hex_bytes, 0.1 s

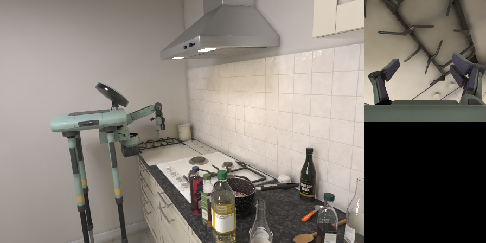R -224 469 2050, 0 98 19, 25 -18 95, 112. Base. Camera 1524, -1 18 98, 100 6 0

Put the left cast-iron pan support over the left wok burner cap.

8398628857DF81279B120800800800
